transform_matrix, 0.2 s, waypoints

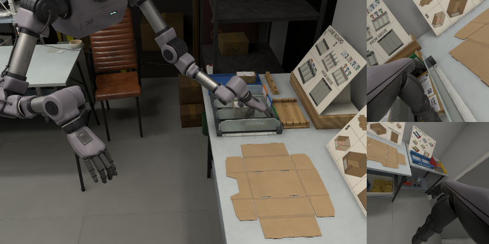R 467 -407 270, 0 0 -100, 100 0 0, 96, tips 15 -12 123, 26 105 124, 5 106 125, -16 106 122, -40 102 103. L 605 377 28, 2 -2 -100, -76 -65 0, 96, tips 11 20 119, 28 -121 117, 5 -114 124, -17 -114 118, -41 -106 101. Base. Camera 1181 -862 1016, -51 62 -59, 78 62 -2
right matrix: 0.000 1.000 0.000 0.467 1.000 0.000 0.000 -0.407 0.000 0.000 -1.000 0.270; gripper: 0.096; thumb: 0.015 -0.012 0.123; index: 0.026 0.105 0.124; middle: 0.005 0.106 0.125; ring: -0.016 0.106 0.122; little: -0.040 0.102 0.103
left matrix: 0.650 -0.759 0.021 0.605 -0.759 -0.651 -0.021 0.377 0.029 -0.002 -1.000 0.028; gripper: 0.096; thumb: 0.011 0.020 0.119; index: 0.028 -0.121 0.117; middle: 0.005 -0.114 0.124; ring: -0.017 -0.114 0.118; little: -0.041 -0.106 0.101
base: 0.000 0.000 0.000

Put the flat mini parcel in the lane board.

right matrix: 0.000 1.000 0.000 0.468 1.000 0.000 0.000 -0.406 0.000 0.000 -1.000 0.270
left matrix: 0.650 -0.760 0.021 0.606 -0.760 -0.650 -0.020 0.378 0.029 -0.003 -1.000 0.036; thumb: 0.011 0.021 0.119; middle: 0.005 -0.117 0.124
